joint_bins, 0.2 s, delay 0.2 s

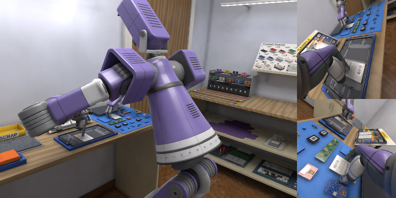R joints 83 35 -56 64 95 -76 -73, 562 -167 818, 0 0 -100, 1 100 0, 56, tips 15 11 125, 24 82 125, 6 82 126, -10 40 66. L joints 56 67 -52 128 54 -50 12, 404 168 833, 0 0 -100, -71 71 0, 0, tips 21 -44 80, 17 -46 124, 7 -43 74, -10 -40 66. Torso joints 414. Base. Camera -536 728 1316, 64 -72 -25, -74 -67 5

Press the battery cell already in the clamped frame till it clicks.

129 129 128 130 128 127 130 104 128 128 128 127 127 128 128 126 128 128 128 126 127 127 127 127 126 130 128 0 128 128 128 128 128 128 128 128 128 128 128 128 128 128 128 128
